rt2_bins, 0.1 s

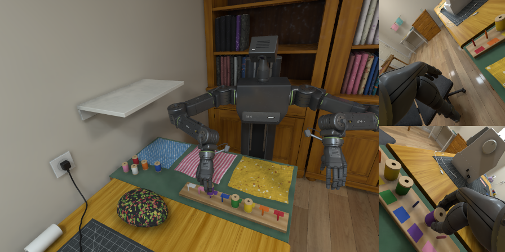R 607 -196 78, 0 0 -100, 100 4 0, 24, tips 13 17 105, 21 54 106, 6 53 106, -8 36 47, -18 35 43. L 522 224 124, 0 0 -100, -100 0 0, 81, tips 13 10 103, 18 -89 104, 3 -90 105, -11 -90 102, -24 -88 86. Base. Camera 1212 -49 673, -85 -29 -45, -28 96 -9

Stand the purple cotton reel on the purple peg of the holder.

0 128 128 126 128 128 128 227 128 128 128 128 128 128 128 128 128 128 128 128 128 128 128 128 128 128 128 128 128 0 128 128 128 128 128 128 128 128 128 128 128 128 128 128 128 128 128 128
